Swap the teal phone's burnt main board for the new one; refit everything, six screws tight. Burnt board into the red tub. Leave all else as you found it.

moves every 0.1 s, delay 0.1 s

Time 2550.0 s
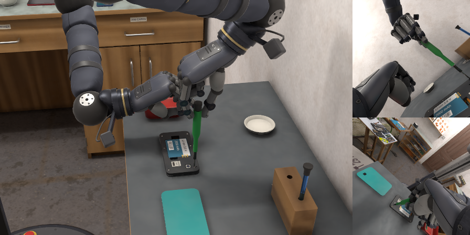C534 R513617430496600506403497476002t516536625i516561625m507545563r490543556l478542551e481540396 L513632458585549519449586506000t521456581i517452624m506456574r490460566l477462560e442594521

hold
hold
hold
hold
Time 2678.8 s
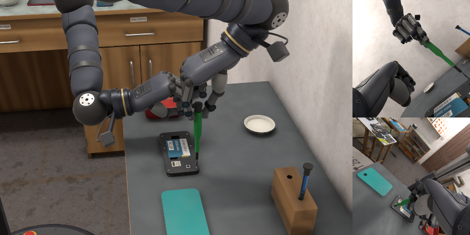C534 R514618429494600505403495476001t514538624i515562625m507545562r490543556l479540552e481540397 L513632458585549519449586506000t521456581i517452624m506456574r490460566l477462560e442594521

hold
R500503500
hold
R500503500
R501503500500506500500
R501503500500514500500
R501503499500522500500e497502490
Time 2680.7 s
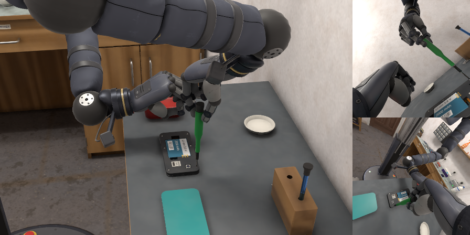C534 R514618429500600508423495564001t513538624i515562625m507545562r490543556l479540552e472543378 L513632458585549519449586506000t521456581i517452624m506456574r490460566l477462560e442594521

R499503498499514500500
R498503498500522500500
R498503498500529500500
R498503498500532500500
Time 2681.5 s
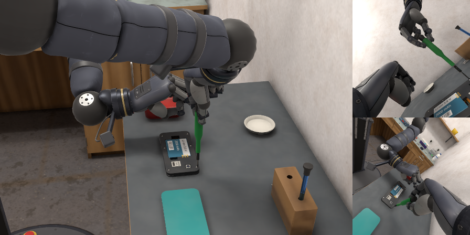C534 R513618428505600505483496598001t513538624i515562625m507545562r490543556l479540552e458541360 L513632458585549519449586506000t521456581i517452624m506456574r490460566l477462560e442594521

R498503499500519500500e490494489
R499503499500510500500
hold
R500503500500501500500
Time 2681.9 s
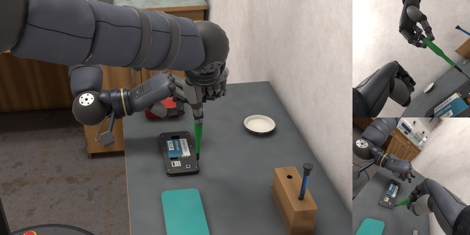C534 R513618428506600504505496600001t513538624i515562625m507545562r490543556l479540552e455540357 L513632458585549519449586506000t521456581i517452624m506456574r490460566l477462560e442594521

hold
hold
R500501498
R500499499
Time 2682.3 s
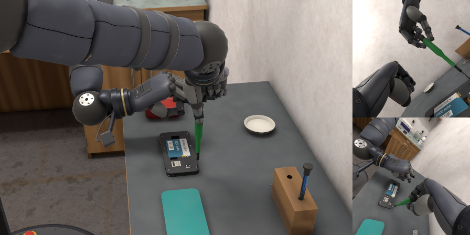C534 R513618428507600504506495600001t513538624i515562625m507545562r490543556l479540552e455540357 L513632458585549519449586506000t521456581i517452624m506456574r490460566l477462560e442594521

R500497499
R500496500500498500500
R500496501500490500500
R499499502500479499500
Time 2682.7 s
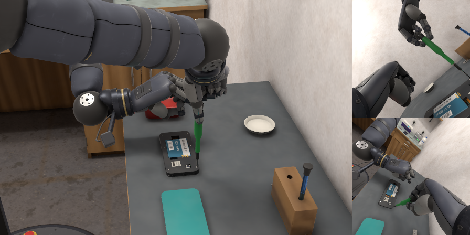C534 R513617428506600504503496600001t514538624i515562625m507545562r490543556l479540552e455539357 L513632458585549519449586506000t521456581i517452624m506456574r490460566l477462560e442594521

R500501501500465500500
R502501501500455500500e531504533
R503499502500450500500
R503499502500449500500
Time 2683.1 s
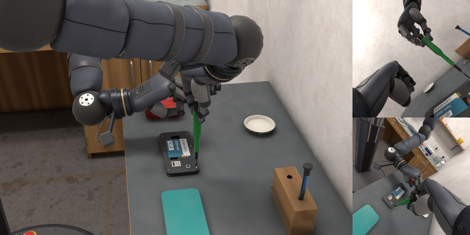C534 R513617428504600507451496587001t514538624i515562625m507545562r490543556l479540552e463542365 L513632458585549519449586506000t521456581i517452624m506456574r490460566l477462560e442594521

R502499502499449500500
R501499502499449500500e527496547
R501499502499449500500
R501499502499451500500
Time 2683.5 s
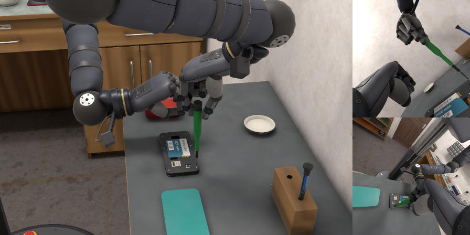C534 R514617429498600508405496530001t514538624i515562625m507545562r490543556l479540552e475542384 L513632458585549519449586506000t521456581i517452624m506456574r490460566l477462560e442594521

R501500501499460500500e513493529
R501500501499471500500
R500500500499484500500
R499501500
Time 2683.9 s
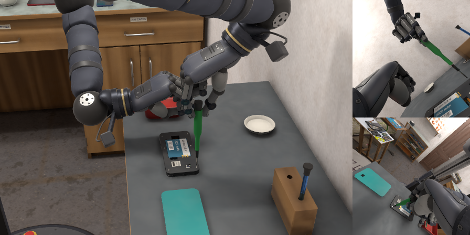C534 R514617430494600506403495477001t514538624i515562625m507545562r490543556l479540552e481539397 L513632458585549519449586506000t521456581i517452624m506456574r490460566l477462560e442594521

R500501499
hold
hold
hold
R500501501
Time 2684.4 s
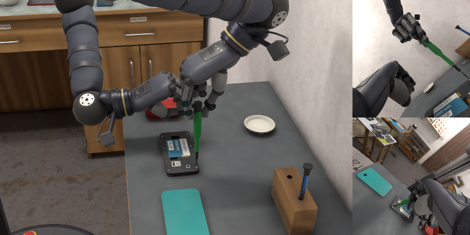C534 R514617429494600505403495476001t514538624i515562625m507545562r490543556l479540552e481540397 L513632458585549519449586506000t521456581i517452624m506456574r490460566l477462560e442594521

R500501500
hold
hold
hold
hold
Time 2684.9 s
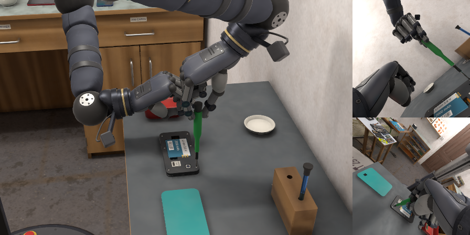C534 R514617429494600505403495476001t514538624i515562625m507545562r490543556l479540552e481540397 L513632458585549519449586506000t521456581i517452624m506456574r490460566l477462560e442594521

hold
hold
R500501500
R500502500
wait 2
R500500500
R500498500
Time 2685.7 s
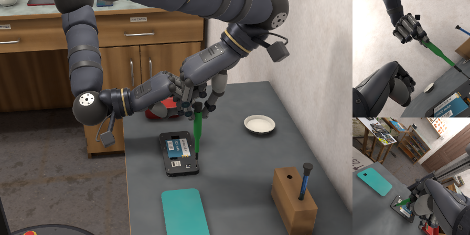C534 R514618429494600505403495476001t514538624i515562625m507545562r490543556l479540552e481540397 L513632458585549519449586506000t521456581i517452624m506456574r490460566l477462560e442594521

hold
hold
hold
R500501501
R500502501
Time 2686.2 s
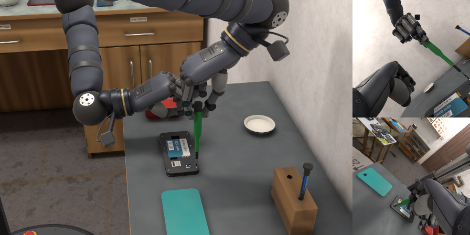C534 R514617429494600505403495476001t514538624i515562625m507545562r490543556l479540552e481540397 L513632458585549519449586506000t521456581i517452624m506456574r490460566l477462560e442594521

R500502500
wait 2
R500499500
R500498500
hold
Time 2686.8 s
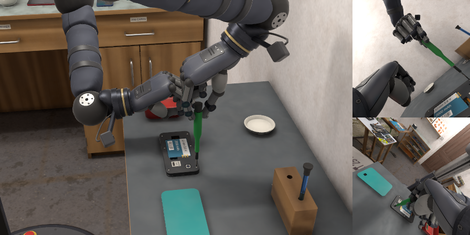C534 R514617429494600505403495476001t514538624i515562625m507545562r490543556l479540552e481540397 L513632458585549519449586506000t521456581i517452624m506456574r490460566l477462560e442594521

hold
hold
R499501500
R499502500
hold
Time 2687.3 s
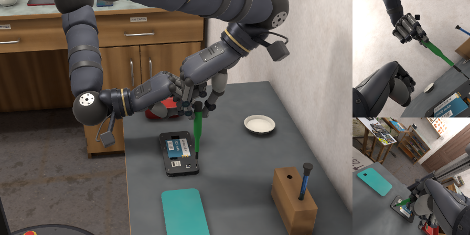C534 R514618429494600505403495476001t514538624i515562625m507545562r490543556l479540552e481540397 L513632458585549519449586506000t521456581i517452624m506456574r490460566l477462560e442594521

R500501500
hold
hold
R500499500
R500498500
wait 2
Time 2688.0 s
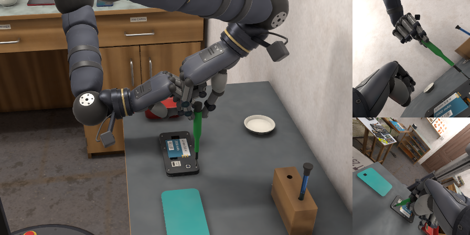C534 R514617429494600505403495476001t514538624i515562625m507545562r490543556l479540552e481540397 L513632458585549519449586506000t521456581i517452624m506456574r490460566l477462560e442594521

hold
R500501500
R500502500
R500502500
hold
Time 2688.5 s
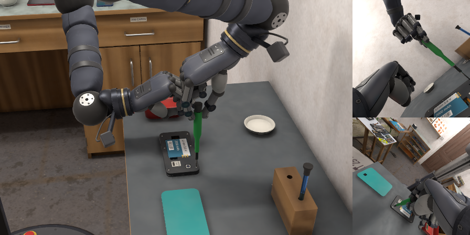C534 R514618429494600505403495476001t514538624i515562625m507545562r490543556l479540552e481540397 L513632458585549519449586506000t521456581i517452624m506456574r490460566l477462560e442594521

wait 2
R500502500
hold
R500502500
R500503499500506500500
R500502499500514500500
R499502498500522500500
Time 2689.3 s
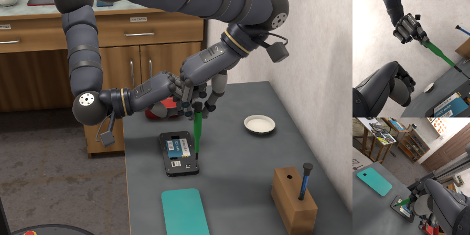C534 R514618429494600506402495482001t513538624i515562625m507545562r490543556l479540552e481541396 L513632458585549519449586506000t521456581i517452624m506456574r490460566l477462560e442594521

R499503497500528500500
R499502497500531500500e492501478
R499502498500532500500
R499502499500533500500
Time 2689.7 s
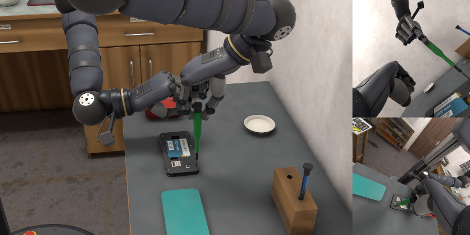C534 R514618429497600507402495517001t513538624i515562625m507545562r490543556l479540552e478542390 L513632458585549519449586506000t521456581i517452624m506456574r490460566l477462560e442594521

R499502499500532500500
R499502498500526500500
R499502498501518500500
R500502499501510500500
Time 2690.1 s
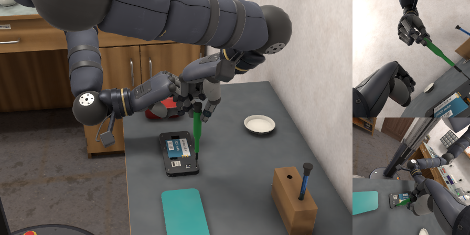C534 R513618428500600507418496557001t513538624i515562625m507545562r490543556l479540552e473543379 L513632458585549519449586506000t521456581i517452624m506456574r490460566l477462560e442594521

R500502500500504500500
hold
hold
R500502499500507500500
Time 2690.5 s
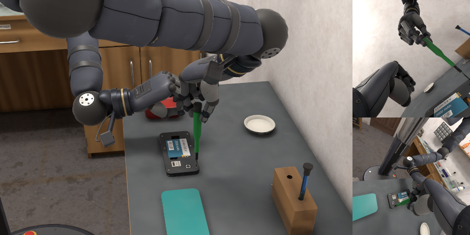C534 R513618428501600508423495564001t513538624i515562625m507545562r490543556l479540552e471543377 L513632458585549519449586506000t521456581i517452624m506456574r490460566l477462560e442594521

R499502499500514500500e493498488
R499502499500522500500
R499502499500528500500
R498502499500532500500
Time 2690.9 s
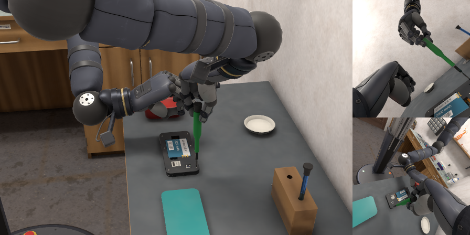C534 R513618428503600507441496580001t513538624i515562625m507545562r490543556l479540552e466543370 L513632458585549519449586506000t521456581i517452624m506456574r490460566l477462560e442594521

R498503499500532500500e479497474
R498502499500532500500
R499502499500531500500
R499502500500526500500
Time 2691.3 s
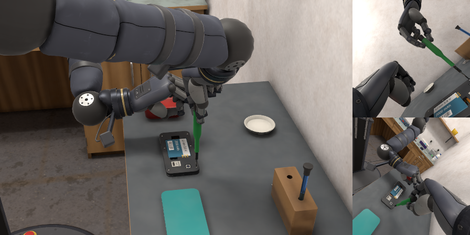C534 R513618428505600506477496597001t513538624i515562625m507545562r490543556l479540552e459542362 L513632458585549519449586506000t521456581i517452624m506456574r490460566l477462560e442594521

R499502500500519500500
R499502499501510500500
hold
R500502500500501500500
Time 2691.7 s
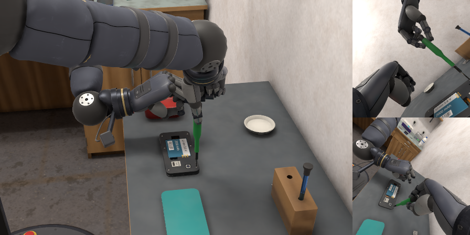C534 R512618428507600504505495600001t513538624i515562625m507545562r490543556l479540552e454540357 L513632458585549519449586506000t521456581i517452624m506456574r490460566l477462560e442594521

R500502500
hold
R500502499500501500500
R500502500500506500500
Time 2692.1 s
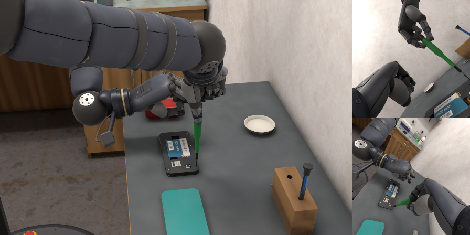C534 R513618428507600505507495600001t513538624i515562625m507545562r490543556l479540552e454540357 L513632458585549519449586506000t521456581i517452624m506456574r490460566l477462560e442594521

R499502500499513500500e497492495
R499503500499521500500
R499503499499526500500
R498503500500527501500
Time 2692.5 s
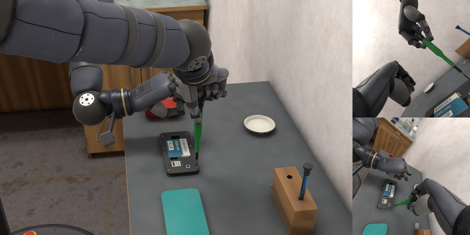C534 R513618428508600502529496596001t513538624i515562625m507545562r490543556l479540552e453537355 L513632458585549519449586506000t521456581i517452624m506456574r490460566l477462560e442594521

R498503501500525501500e493501495
R498503501500524500500e485519495
R499503500500527500500
R499503499500530500500
